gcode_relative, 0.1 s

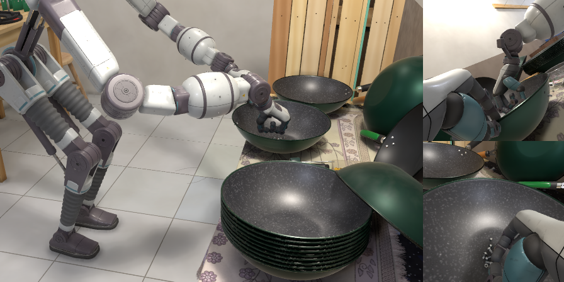R 794 59 594, -23 25 -94, 92 36 -13, 0, tips 25 45 133, 28 67 135, 9 54 86. L 698 195 656, 49 -46 -74, -54 51 -67, 0, tips 22 -54 151, 30 -71 153, 6 -72 154. Base. Camera 923 -1478 1347, -20 87 -46, 97 23 2

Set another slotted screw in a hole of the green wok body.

T1 G91 G1 X-4.8 Y-1.1 Z2.8 A-1.2 B0.8 C3.7 S0.0
